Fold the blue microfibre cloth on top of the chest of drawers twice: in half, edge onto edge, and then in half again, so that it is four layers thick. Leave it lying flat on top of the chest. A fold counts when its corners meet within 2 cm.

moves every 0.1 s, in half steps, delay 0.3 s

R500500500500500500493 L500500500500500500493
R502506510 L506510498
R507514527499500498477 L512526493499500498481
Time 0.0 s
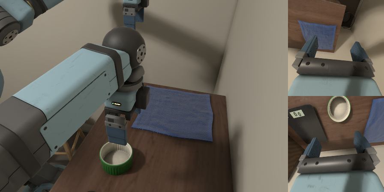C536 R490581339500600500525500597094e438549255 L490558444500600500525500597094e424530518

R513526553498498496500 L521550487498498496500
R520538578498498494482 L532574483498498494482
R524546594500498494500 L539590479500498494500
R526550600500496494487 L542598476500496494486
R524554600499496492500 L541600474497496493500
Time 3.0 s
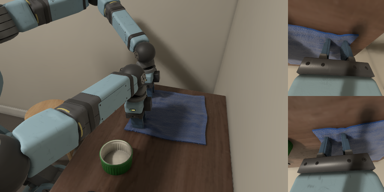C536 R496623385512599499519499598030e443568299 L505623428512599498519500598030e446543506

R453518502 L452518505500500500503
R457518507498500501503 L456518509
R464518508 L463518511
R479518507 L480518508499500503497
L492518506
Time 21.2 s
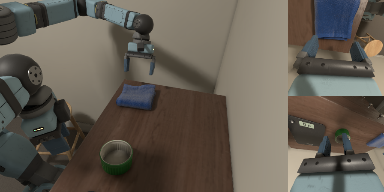C536 R454590332519598506471500596035e425550231 L495599441491590458402500521091e421559523

hold
hold
hold
hold
hold
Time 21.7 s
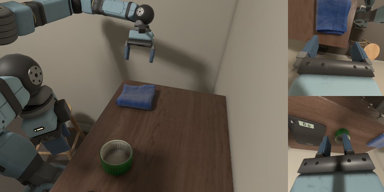C536 R454590332519598506471500596035e426550231 L494595447489585449402501521091e416558526

L502502499
hold
hold
hold
hold
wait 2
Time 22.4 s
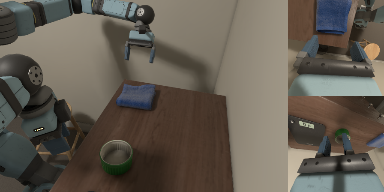C536 R454590332519598506471500596035e426550231 L495595447489585449402500521091e416558525

hold
hold
hold
hold
hold
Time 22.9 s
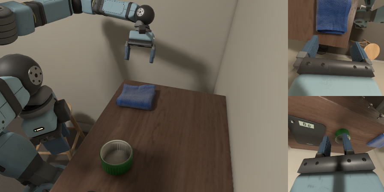C536 R454590332519598506471500596035e426550231 L495595447489585449402500521091e416558525

done
